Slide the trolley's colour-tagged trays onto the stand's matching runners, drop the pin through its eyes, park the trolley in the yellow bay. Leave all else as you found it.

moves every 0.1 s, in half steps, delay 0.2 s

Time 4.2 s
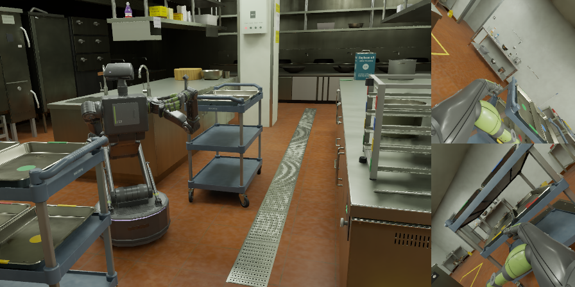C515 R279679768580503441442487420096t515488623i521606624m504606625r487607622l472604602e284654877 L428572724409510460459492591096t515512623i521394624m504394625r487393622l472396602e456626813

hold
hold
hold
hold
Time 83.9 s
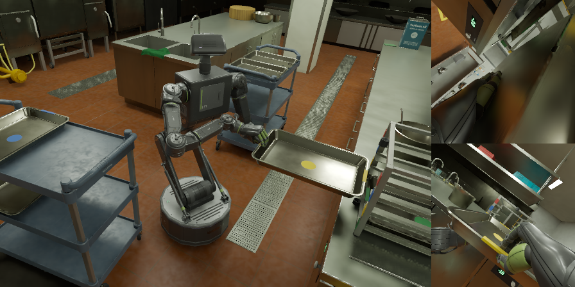C534 R576700558562577482574436479000t516538622i521550625m505548624r488546621l473549609e468689524 L620697543507411456485455588028t551394574i526357597m504347602r482355597l460376584e566736648

R505498497 L505488495t502501500
R505498497 L505488497t502501501i501503503
R505498497 L505490497
R505498497 L507492496
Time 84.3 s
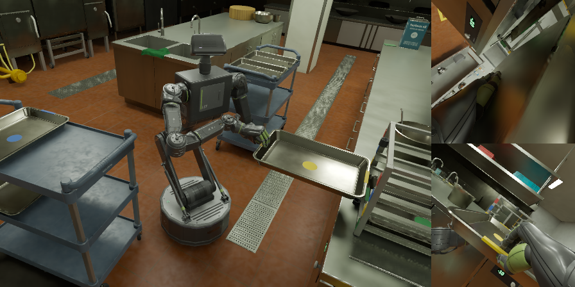C534 R577700557562577482574436479000t516538622i521550625m505548624r488546621l473549609e468688524 L622697542507410456485455588028t549394574i526356597m504347602r483355597l460376584e567735646

R508498498 L507490496i500503504r500500499
R508498498 L505490497
R505498497 L505490497r500501500
R505498497 L505490497i500503503r500500501
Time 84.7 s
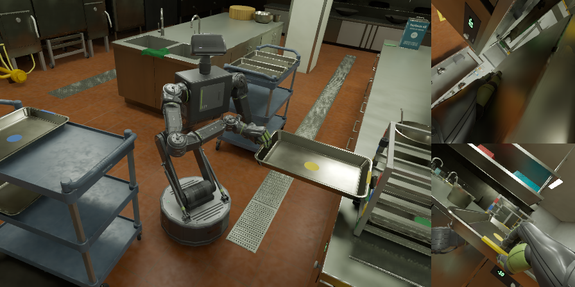C534 R579700556562577482574436479000t516538622i521550625m505548624r488546621l473549609e469688524 L624697541507410456485455588028t551395574i527356597m504346602r483355597l460376584e568734644

R505498497 L505490497i500503504
R505498497 L505490497i500503503
R505498497 L505490497i500502502
Lr500500499
